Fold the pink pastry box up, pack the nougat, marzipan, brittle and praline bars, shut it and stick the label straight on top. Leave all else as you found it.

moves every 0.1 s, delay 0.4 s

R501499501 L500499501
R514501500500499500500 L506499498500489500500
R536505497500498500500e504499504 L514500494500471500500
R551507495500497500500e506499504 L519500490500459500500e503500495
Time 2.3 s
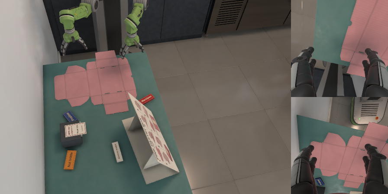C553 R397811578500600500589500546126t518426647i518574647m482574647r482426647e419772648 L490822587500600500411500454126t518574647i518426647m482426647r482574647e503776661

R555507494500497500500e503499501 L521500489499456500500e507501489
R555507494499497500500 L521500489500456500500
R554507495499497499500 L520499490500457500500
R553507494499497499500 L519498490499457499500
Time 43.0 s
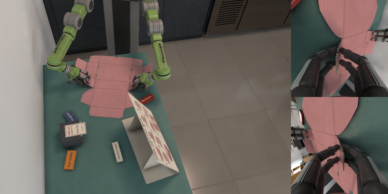C553 R419847543571570506429571505001t519494647i518512647m482514647r482493647e396779610 L497846537431570518430429507002t518506647i518488647m482490648r482507647e526776597

R499492509480493498500r500526484e504531530 L501492509481507504500t500480488m500530481e498521529
R499491513473490497500 L502491513474510505500
R498492514470487496500i500469481m500475485r500527483 L503492515470513507500t500481489
R498495513469484496500 L504495513469516507500
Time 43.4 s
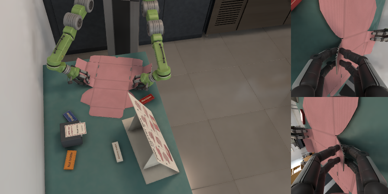C553 R419847543572569505431572502000t519496646i518509646m482509645r482496645e396779610 L497846537430569517431428509000t518505646i518492646m482493646r482506645e527777598

R498498510469482497500t500517490m500477486 L504498510469518506500t500483490i500530482m500528482
R497500509469480498500 L504500509469519505500
R497500509469479498500t499514492r500531481 L503500509470520505500t500485491i500532481r500468480
R497500509469479498500 L503500508471522505500
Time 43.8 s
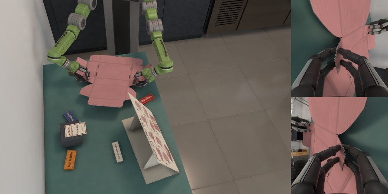C553 R418843547575566489436567464000t519498644i518511646m482507645r482493646e398791624 L498843541424566501442433547000t518503645i518490646m482495646r482508646e526787612

R497501508470478498500i500465480m500479487r500533478 L503500507471523505500t500487493
R498501506471477499500r500535476 L503501506472523504500r500465477
R498501506471476500500 L503501505472523503500
R499501506472476501500t500512494 L502500506472524502500
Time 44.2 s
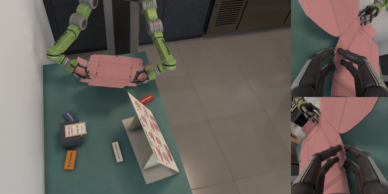C553 R418843550581556481453543423000t519500643i518512647m482506645r482491647e398798632 L499842544417556494466458584000t519501643i518488646m482496646r482510647e527794620

R499500506472476503500 L501499507472524499500t499489494
R500499508471479507500m500477485 L501499508470521496500
R501499510469482509500m500476484r500531478 L500499509469518494500
R501499510468484510500m500474484r500529480 L500498510468517493500
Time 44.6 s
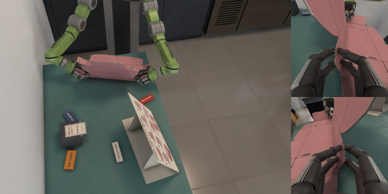C553 R417843553587546486482504402000t519500643i518512647m482507645r482493646e396800631 L500843546411546500498496600000t519501643i518489646m482495646r482508647e530796618

R501500509469484510500 L500499509468516493500
R502501508470485510500 L499501508469515493500
R502501507471486509500 L499501507470513493500t500484492i500529483m500529480r500468478
R502501508472488509500 L499501508472512493500
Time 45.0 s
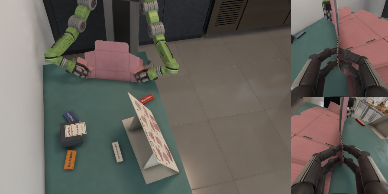C553 R417843556586549491512461409000t519499644i518511646m482509646r482496645e396801631 L500843550413549505527539588000t519503644i518491645m482494647r482507646e530797618

R502501508477491508500t499515491i500466479 L499501508477509494500
R500500500499504503500 L500499500499496498500
R498499491521517496500 L501498490522482502500e502497492
R497498485531524493500 L501497484532476504500e504495486
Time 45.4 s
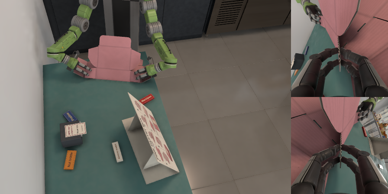C553 R418844559582556486537430439000t519497645i518510646m482509646r482496645e399806637 L500843553417556499547570554000t519505645i518492645m482494646r482507646e527803625

R498498484533526493500e498496493 L500498484534474504500i500527485r500470479e503492488
R499497486532527497500t500518491i500470482m500474484r500528481e500496492 L500497486532472500500i500525487
R499496488531528502500i500472484 L499497489530472494500i500523488
R501495490530529506500 L498496491529471490500
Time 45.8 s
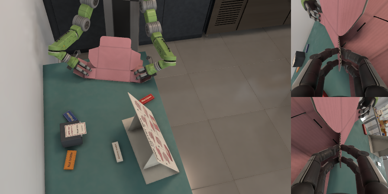C553 R418844558580557482530435430000t518496645i518508645m482509646r482496645e401807640 L500843551418558495542564564000t519506645i518493644m482493646r482506646e526805628

R502496491528529509500 L497496491528471488500
R504496491526529511500 L495496492525471487500t500481490i501522489
R506496494524530512500e508497499 L493496495522470485500e485499505
R509495500520531514500e509501501 L491495501518468484500e482503512
